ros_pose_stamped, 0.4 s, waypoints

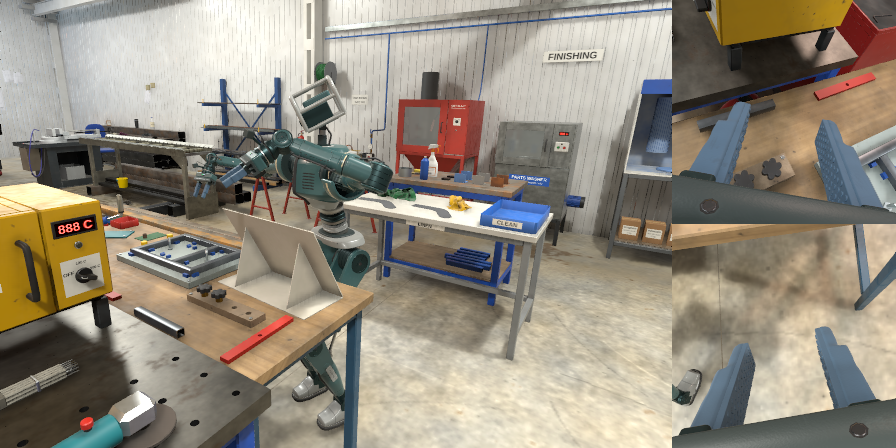R 365 -687 148, 47 27 -84, 49 -87 0, 46. L 534 290 396, 83 -17 -53, -19 -98 2, 49. Base. Camera 912 1466 619, -53 -80 -28, -84 54 2
right_pose: {position: {x: 0.3653, y: -0.6873, z: 0.1483}, orientation: {x: -0.927, y: -0.245, z: -0.273, w: 0.072}}
right_gripper: {position: 0.0458}
left_pose: {position: {x: 0.5341, y: 0.2898, z: 0.3962}, orientation: {x: 0.872, y: -0.080, z: 0.481, w: 0.053}}
left_gripper: {position: 0.0493}
base: {forward: 0.0000, left: 0.0000, turn_left: 0.000}

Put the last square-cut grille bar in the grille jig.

right_pose: {position: {x: 0.3659, y: -0.6875, z: 0.1485}, orientation: {x: -0.927, y: -0.245, z: -0.273, w: 0.072}}
left_pose: {position: {x: 0.5345, y: 0.2899, z: 0.3959}, orientation: {x: 0.872, y: -0.080, z: 0.481, w: 0.053}}
base: {forward: 0.0044, left: -0.0089, turn_left: 0.179}
